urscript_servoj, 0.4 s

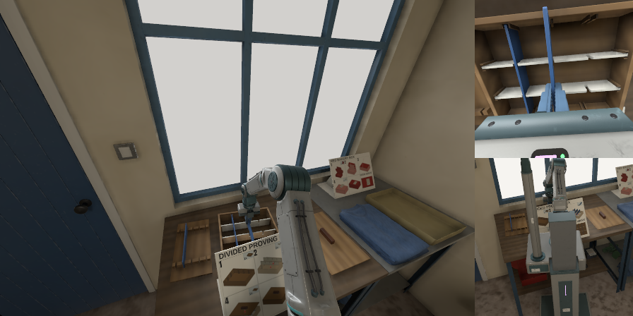R joints 3 49 15 89 -16 44 10, 627 66 908, -1 0 -100, 14 -99 -1, 5. Torso joints 592. Base. Camera 15 147 1632, 88 -3 -47, -3 -100 0
servoj([0.0598, 0.8626, 0.2581, 1.5619, -0.2770, 0.7601, 0.1748])
rq_move(244)
set_torso([0.592])
set_base([0.000, 0.000, 0.0000])

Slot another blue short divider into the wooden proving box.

servoj([0.0533, 0.8927, 0.2495, 1.5563, -0.2825, 0.7352, 0.1786])
rq_move(255)
set_base([0.000, 0.000, 0.0002])
